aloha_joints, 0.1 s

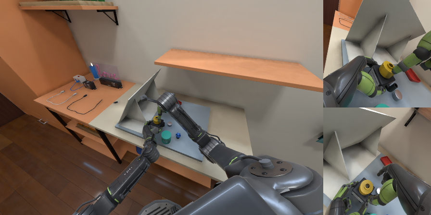R joints 32 22 -23 114 7 -107 60, 515 -220 137, 9 13 -99, 82 -57 0, 46, tips 15 5 124, 15 89 125, 6 43 74, -10 40 66, -21 39 60. L joints 27 -4 -65 81 -37 -52 140, 508 -186 56, 47 -77 -42, -85 -53 1, 60, tips 15 -11 124, 24 -87 125, 6 -86 125, -10 -43 56, -22 -42 51. Torso joints 432. Base. Head -25 42. Camera 99 -37 608, 67 -31 -67, -42 -91 0
[0.475, -0.070, -1.133, 1.409, -0.638, -0.916, 2.449, 0.63, 0.015, -0.011, 0.124, 0.024, -0.087, 0.125, 0.006, -0.086, 0.125, -0.010, -0.043, 0.056, -0.022, -0.042, 0.051, 0.559, 0.391, -0.395, 1.988, 0.115, -1.869, 1.041, 0.48, 0.015, 0.005, 0.124, 0.015, 0.089, 0.125, 0.006, 0.043, 0.074, -0.010, 0.040, 0.066, -0.021, 0.039, 0.060, 0.432, 0.000, 0.000, 0.000, -0.432, 0.736]

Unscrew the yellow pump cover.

[0.475, -0.071, -1.133, 1.410, -0.636, -0.919, 2.447, 0.48, 0.020, -0.057, 0.111, 0.022, -0.061, 0.122, 0.005, -0.061, 0.119, -0.011, -0.043, 0.056, -0.022, -0.042, 0.051, 0.671, 0.331, -0.523, 1.892, 0.046, -1.986, 1.010, 0.48, 0.015, 0.005, 0.124, 0.015, 0.090, 0.125, 0.006, 0.043, 0.073, -0.010, 0.040, 0.066, -0.021, 0.039, 0.059, 0.432, 0.000, 0.000, 0.000, -0.431, 0.736]
